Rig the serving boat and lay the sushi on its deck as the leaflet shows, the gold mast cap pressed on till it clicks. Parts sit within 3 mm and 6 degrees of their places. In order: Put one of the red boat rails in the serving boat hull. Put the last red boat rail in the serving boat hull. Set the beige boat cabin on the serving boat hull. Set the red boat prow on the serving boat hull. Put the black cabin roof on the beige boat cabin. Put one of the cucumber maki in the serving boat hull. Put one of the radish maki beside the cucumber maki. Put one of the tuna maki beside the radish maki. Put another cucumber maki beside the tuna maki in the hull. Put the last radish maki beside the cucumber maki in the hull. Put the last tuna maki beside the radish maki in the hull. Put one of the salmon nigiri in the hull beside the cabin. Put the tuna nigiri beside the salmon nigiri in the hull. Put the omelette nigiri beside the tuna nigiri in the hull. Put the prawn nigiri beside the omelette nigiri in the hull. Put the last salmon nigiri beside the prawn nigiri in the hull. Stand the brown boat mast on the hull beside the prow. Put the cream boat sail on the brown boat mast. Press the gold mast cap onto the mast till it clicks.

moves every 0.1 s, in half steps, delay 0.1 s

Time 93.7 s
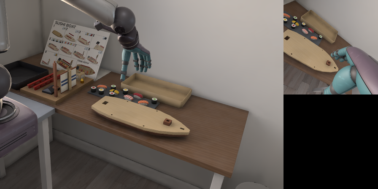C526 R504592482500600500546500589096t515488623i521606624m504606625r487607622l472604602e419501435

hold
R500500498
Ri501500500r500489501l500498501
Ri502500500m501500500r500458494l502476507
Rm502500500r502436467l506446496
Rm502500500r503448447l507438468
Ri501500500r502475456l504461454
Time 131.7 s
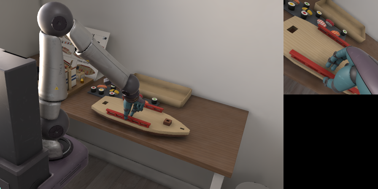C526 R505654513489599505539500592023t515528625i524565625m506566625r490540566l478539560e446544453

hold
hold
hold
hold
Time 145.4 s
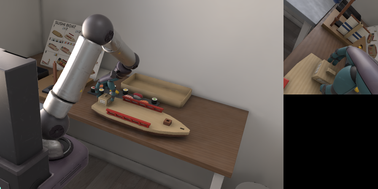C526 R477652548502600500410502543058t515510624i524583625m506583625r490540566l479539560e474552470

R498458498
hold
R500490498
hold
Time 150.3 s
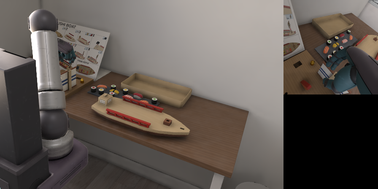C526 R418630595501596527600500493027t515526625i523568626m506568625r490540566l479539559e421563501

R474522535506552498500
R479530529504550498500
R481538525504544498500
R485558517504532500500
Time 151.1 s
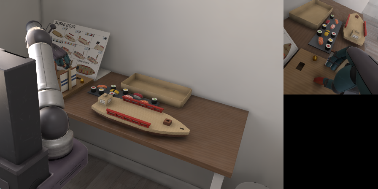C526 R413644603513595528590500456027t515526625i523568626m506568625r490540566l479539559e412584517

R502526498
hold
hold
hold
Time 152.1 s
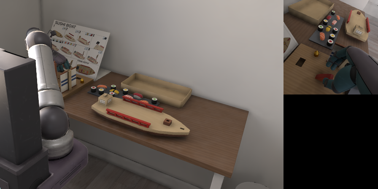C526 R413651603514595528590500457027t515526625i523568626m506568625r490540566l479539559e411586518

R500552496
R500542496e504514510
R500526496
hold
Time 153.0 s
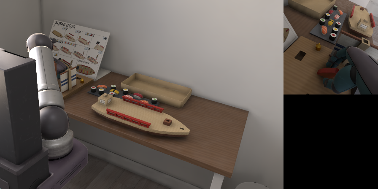C526 R413661603513595528590500457027t515526625i523568626m506568625r490540566l479539559e412588520

Rt500506500i500493500m500494500
Rt500505500i500493500m500494500
Rt500505500i500493500m500495500
Rt500505500i500493500m500494500
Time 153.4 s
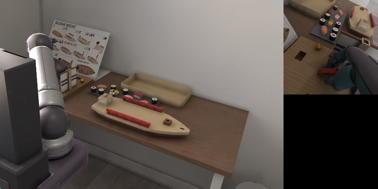C526 R413661603513595528590500457012t515533625i524560626m506560626r490540566l479539559e412588520

Rt501505499i500496499m500498499
Rt502513495i499494497m500495497r500500498l500500498
Rt502522491i498491495m499492495r500500497l501500497
Rt502523491i497489495m499490495
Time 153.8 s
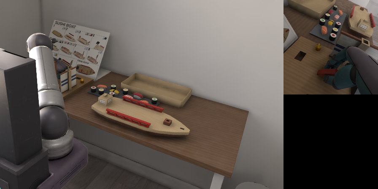C526 R413661603513595528590500457010t515534625i524558626m506559625r490541565l478539558e412588520

R500494498i497488496r500500497l501501497
R500482498m500489495r500500497
R500464498t503521492l500500498
R500438496i498487495r500500497l500500498
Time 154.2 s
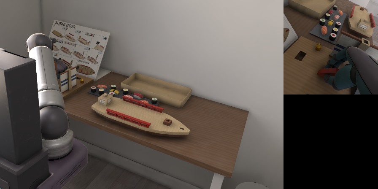C526 R413660603514595528590500457009t515535624i523558626m506559625r490540561l479540555e412587520

R500412496
R502386496i498488495r500501497l500501498
R508368496500498500500
R529364489500492500500
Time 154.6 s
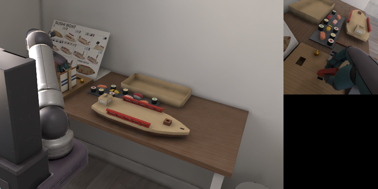C526 R413647603513595528590500457008t515535624i524558626m507559625r490541558l479540553e412583517

R553370480500484500500r499501498l500501498
R588392468500476500500
R612418461500470500500
R632446454500466500500
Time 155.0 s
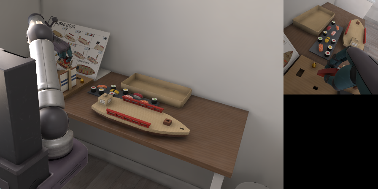C526 R421628601511595529594500465008t515535624i524558626m507559625r490542556l478542551e419570508

R640468450500466500500e582406406
R644484448500464500500
R646492448500464500500
R644496448500464500500
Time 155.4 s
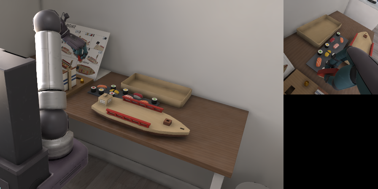C526 R442623594505595530599500483008t515535624i524558626m507559625r490542556l478542551e432556494

R647498446500466500500
R645498444500466500500
R645498442500466500500
R643498438502464500500
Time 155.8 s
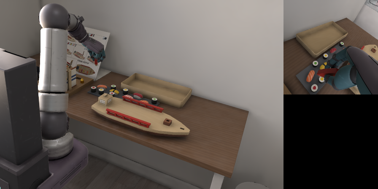C526 R464622587499595530600501502008t515535624i524558626m507559625r490542556l478542551e440549481

R641498436502464498500
R639496430502464498500
R637496426500466498500
R636496422500466500500
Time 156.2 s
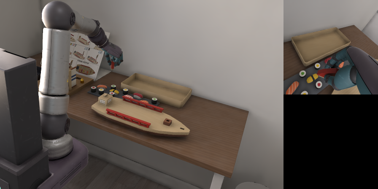C526 R486622578493595530598500521008t515535624i524558626m507559625r490542556l478542551e445546470

R634498418500466500500
R630498414502464500500
R626498409502464498500
R624496405502464498500
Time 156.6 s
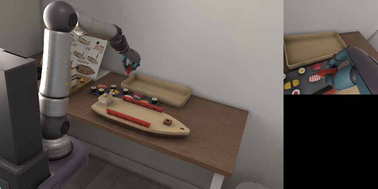C526 R506623566487595528592501539008t515535624i524558626m507559625r490542556l478542551e449545463

R620496401500464498500
R619496397500464498500
R613496395500464498500
R609498391502464498500
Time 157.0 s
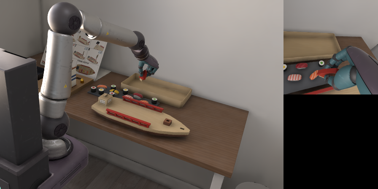C526 R524623551482595525584501555008t515535624i524558626m507559625r490542556l478542551e454545460

R607496389502464498500
R605498387502464498500t504522492r500501500
R603498386502464498500
R601502386500464500500
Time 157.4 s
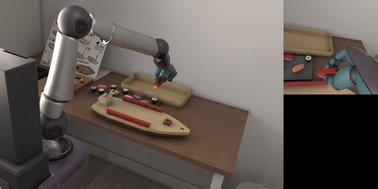C526 R541622534478595522572500569008t515535624i524558626m507558625r490542556l478542551e464547458

R601506386500464500500
R599516386500464500500
R597532390500464500500e609548471
R587558400500466500500
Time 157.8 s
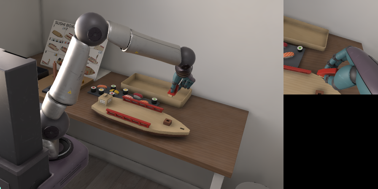C526 R556624517474595517557500582008t515534624i524558626m507558625r490543556l478542551e478552456

R574584415500470500500
R551606440502478500500
R530618465
R511608482
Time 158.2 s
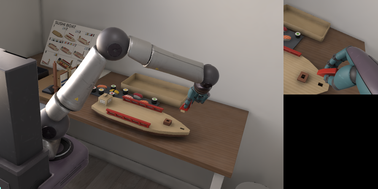C526 R568636504472595514544500590008t515534624i524558626m507558625r490543556l478542551e493561452

R502586494
R498552496
hold
hold
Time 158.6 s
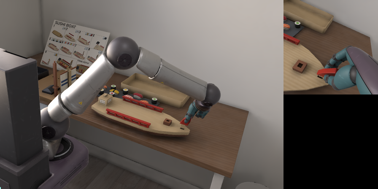C526 R569650503471595514543500590008t515535624i524558626m507558625r490543556l478542551e497564451

hold
R498500500
hold
hold
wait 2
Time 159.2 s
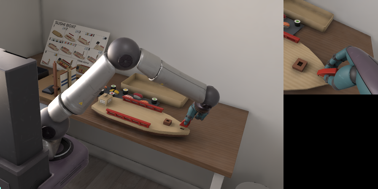C526 R569650503472595514543500590008t515534624i524558626m507558625r490543556l478542551e498564451

R496496500
hold
hold
R498498500
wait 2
R498500500498502500500
R498502502
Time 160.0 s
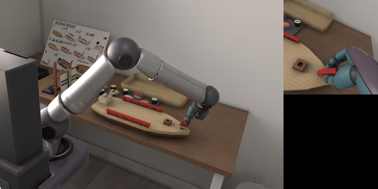C526 R569650503472595514543500590008t515534624i524558626m507558625r490543556l478542551e497564451

R498504502498504500500
R498508502
R498510500
R498512500
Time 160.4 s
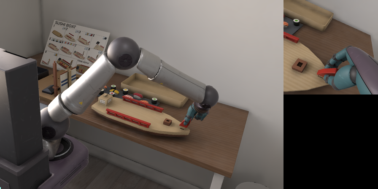C526 R569651504472595513545501589008t515534624i524558626m507558625r490543556l478542551e497564452

R498512500
R498512500
R498512498
R498512498
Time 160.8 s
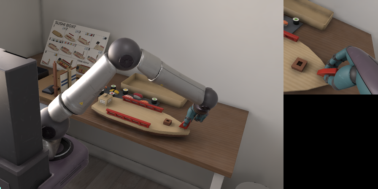C526 R569654504472595513545501589008t515534624i524558626m507558625r490543556l478542551e498565452

R498510498
hold
hold
hold
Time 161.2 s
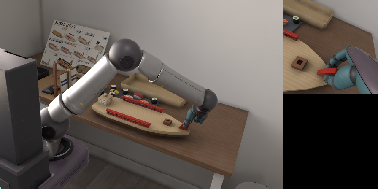C526 R569655504472595513545501589009t515534624i524558626m507558625r490543556l478542551e499565452

Rt501511496i499494498m499495498
Rt499500500i500499500m500499500
Rt500498500i500502500m500502500
Rt500496500i500504500m500504500
Rt500493500i500509500m500509500r500499502l500499501
Rt500493500i500508500r500497503l501498505
R498498500t500496500i500505500m500505500r500498506l500499504
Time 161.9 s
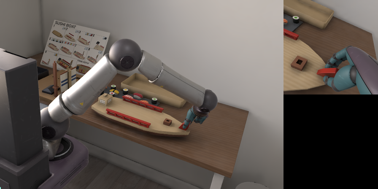C526 R569655504472595513545501589021t515528625i524564626m507565625r490542557l478541551e499565452

Rt500499500m499501500r500499504l501498504
Rt500501500l500499504
Rr500500502l501499504
Rr500500502l500501503
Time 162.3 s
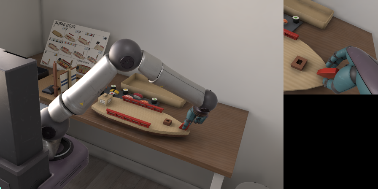C526 R569655504472595513545501589026t515526625i524567626m506567625r490540562l478539557e499565452

Rr500500502l501500502
Rr500500502l500500501
Rr500500502
Rr500500502
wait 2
R498486498
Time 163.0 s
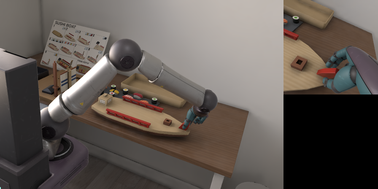C526 R569655504472595513545501589026t515527625i524567626m506567625r490540566l478539560e499565452

R498472498
R498452498
R498440500
R496440500
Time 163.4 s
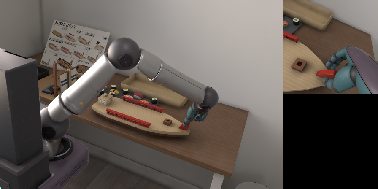C526 R569650504472595513545501589026t515527625i524567626m506567625r490540566l478539560e497563452

R498446500
R498464500
hold
hold
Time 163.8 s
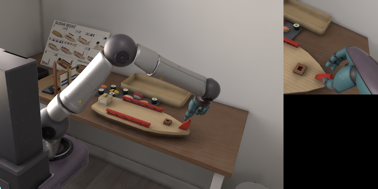C526 R569643504472595513545501589026t515527625i524567626m506567625r490540566l478539560e495562452

hold
hold
R483494513t500495500i500505500m500505500
R469490531500500498500t500483500i500517500m500517500
R443484558498498496500t500472500i500528500m500528500
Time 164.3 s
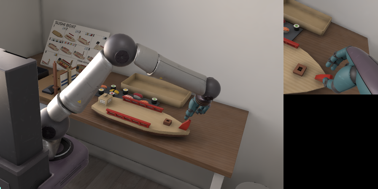C526 R568643505472595513545501589030t515524625i524570626m506570625r490540566l478539560e493561452

R422480579496498494500
R406476594496498492500
R397474600496498490500
R391472603496498490500
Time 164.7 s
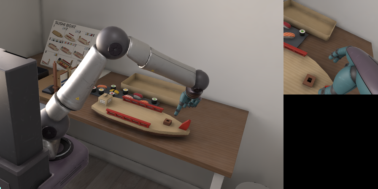C526 R557640516475596511544501590082t515499625i524596626m506596625r490540566l478539560e484555456

R389472603496496490500
R387472603494496490500
R386472599494496490500
R384472599496496490500
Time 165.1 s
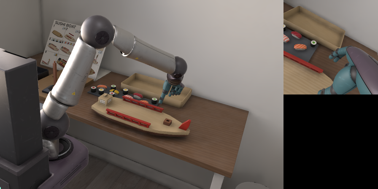C526 R541636532480598509542501591083t515498625i524596626m506596625r490540566l478539560e472550460

R382472595496498490500
R380472593496498490500
R380470591496498490500
R378470589496496490500
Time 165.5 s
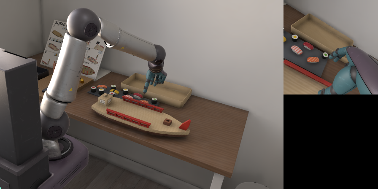C526 R523632547485599506541501591083t515498625i524596626m506596625r490540566l478539560e462547462

R374470585496496490500
R372472580496496490500
R369470576496498490500
R367470572496498490500
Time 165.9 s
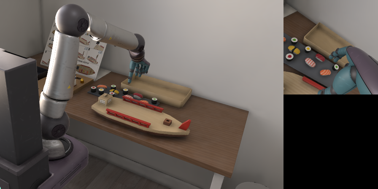C526 R504628560490599503540501592083t515498625i524596626m506596625r490540566l478539560e455545463

R365470566496498490500
R363470560496496490500
R359470554498496492500
R356470546498496492500
